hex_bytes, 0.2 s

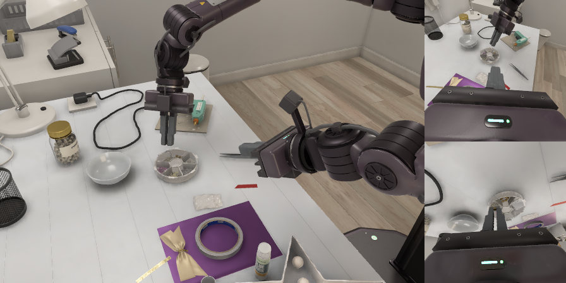R -115 517 677, -8 89 -45, 97 -3 -22, 6. L 63 411 508, -60 49 64, 73 1 68, 0. Camera 573, 0 61 79, 100 1 0

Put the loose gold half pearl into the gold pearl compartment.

83E8B28137D47866FAFFF800800800800800800FFE
